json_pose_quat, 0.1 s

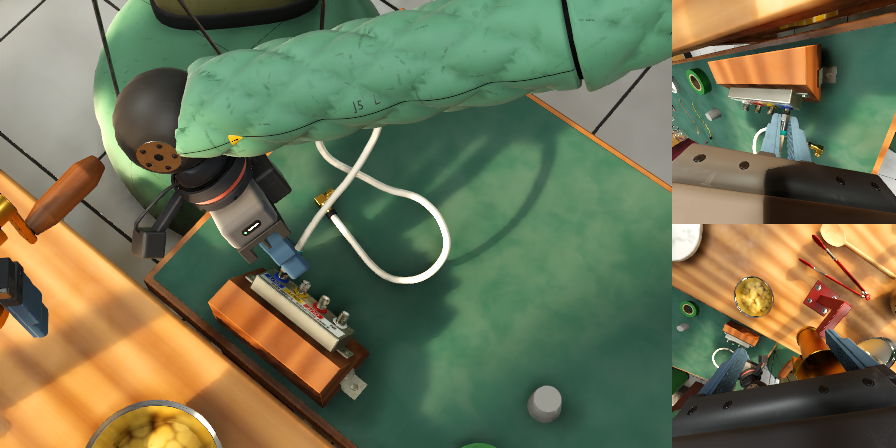R 758 -121 1107, 0 0 -100, 0 -100 0, 110. L 615 96 818, 29 40 -87, -84 -33 -43, 11. Camera 1021 156 1812, -40 -1 -92, 8 100 -5
{"right": {"position": [0.758, -0.121, 1.107], "rotation": [0.000, 1.000, 0.000, -0.001], "gripper": 0.110}, "left": {"position": [0.615, 0.096, 0.818], "rotation": [0.256, -0.815, 0.519, -0.014], "gripper": 0.011}}

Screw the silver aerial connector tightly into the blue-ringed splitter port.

{"right": {"position": [0.759, -0.121, 1.107], "rotation": [0.001, 1.000, 0.000, 0.000]}, "left": {"position": [0.614, 0.095, 0.817], "rotation": [0.390, -0.700, 0.594, -0.074], "gripper": 0.000}}
